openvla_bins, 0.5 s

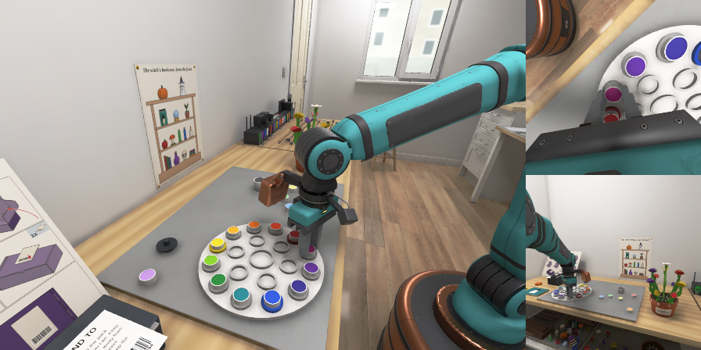R 104 162 548, -2 91 42, -73 27 -63, 28. Camera 417, 2 -91 -42

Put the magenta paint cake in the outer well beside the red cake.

128 123 125 128 128 128 0
